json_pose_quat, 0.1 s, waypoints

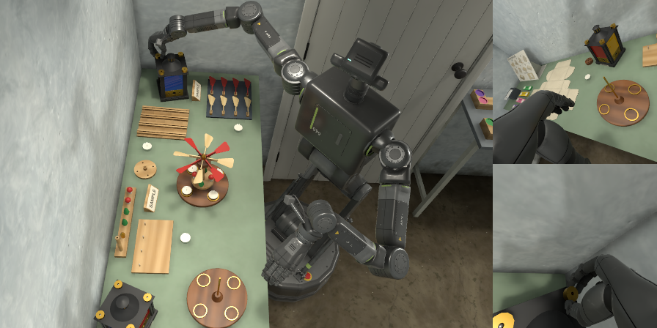R 167 -855 178, 0 0 -100, 26 -97 0, 15, tips 14 32 124, 24 63 125, 6 62 124, -10 40 62, -21 39 56. L 483 203 287, 0 0 -100, -100 0 0, 96, tips 15 12 123, 21 -106 124, 4 -106 125, -13 -107 122, -28 -104 102. Base. Camera 995 432 1521, -45 -37 -81, -74 67 10
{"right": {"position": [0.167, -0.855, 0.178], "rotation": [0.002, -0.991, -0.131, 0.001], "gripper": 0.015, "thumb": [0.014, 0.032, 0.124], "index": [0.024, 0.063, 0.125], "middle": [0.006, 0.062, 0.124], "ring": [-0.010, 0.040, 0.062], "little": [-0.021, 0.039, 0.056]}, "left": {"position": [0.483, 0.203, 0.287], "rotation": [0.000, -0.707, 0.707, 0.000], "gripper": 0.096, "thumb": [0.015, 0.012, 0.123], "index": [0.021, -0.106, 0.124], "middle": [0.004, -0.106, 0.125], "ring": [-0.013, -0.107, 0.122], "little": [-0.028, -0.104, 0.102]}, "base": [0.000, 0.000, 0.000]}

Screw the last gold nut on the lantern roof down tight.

{"right": {"position": [0.168, -0.856, 0.179], "rotation": [0.002, -0.997, 0.076, 0.000], "gripper": 0.001, "thumb": [0.016, 0.045, 0.120], "index": [0.022, 0.056, 0.123], "middle": [0.006, 0.057, 0.122], "ring": [-0.010, 0.040, 0.061], "little": [-0.020, 0.040, 0.055]}, "left": {"rotation": [-0.001, -0.707, 0.707, 0.000]}}
